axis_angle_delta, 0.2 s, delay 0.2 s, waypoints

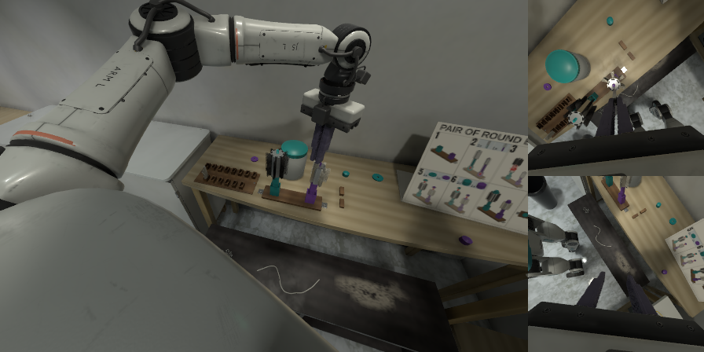R 443 -263 328, 9 28 -96, 95 -32 0, 51. L 538 174 246, 0 0 -100, -18 -98 0, 6. Base. Head 38 46. Camera 134 50 577, 55 43 -72, 61 -79 0

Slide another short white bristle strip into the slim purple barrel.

right position: -0.1 -0.1 0.0; rotation: -0.46 0.07 0.88 0.3
left position: -0.1 0.1 -0.5; rotation: 0.45 -0.35 -0.82 0.1; gripper: 0.0
base: 0.0 0.0 0.0
head: -0.1 0.0
